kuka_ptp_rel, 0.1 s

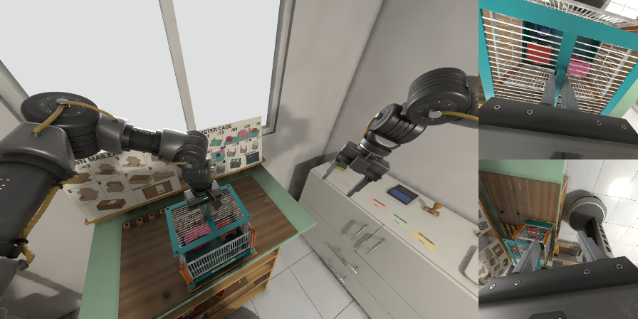R joints 123 57 -112 115 -72 28 16, 460 -325 1248, 0 31 -95, -70 -68 -22, 70. L joints 103 11 -116 103 -65 7 25, 491 96 1091, 1 0 -100, -42 91 0, 12. Torso joints 911. Base. Camera 135 -5 1618, 78 -4 -63, -6 -100 0

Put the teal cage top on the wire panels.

R: PTP_REL {A1 0.05, A2 0.11, A3 0.01, A4 0.12, A5 -0.03, A6 -0.01, A7 0.01}
L: PTP_REL {A1 -0.15, A2 -0.33, A3 0.25, A4 0.76, A5 -0.10, A6 -0.45, A7 1.05}
L: GRIP(0.0)
